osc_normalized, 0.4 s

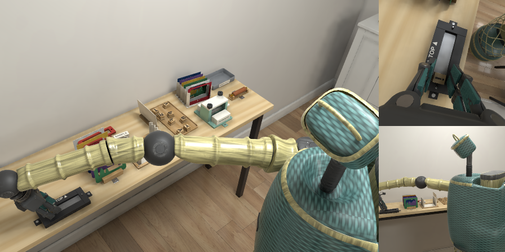R 929 80 45, -25 -33 -91, -80 60 0, 37. Base. Camera 327 723 1179, 13 -72 -68, -97 -23 6

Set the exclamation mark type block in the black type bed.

[-0.002, -0.001, 0.038, 0.000, 0.000, 0.000, 0.33, 0.000, 0.000, 0.000]
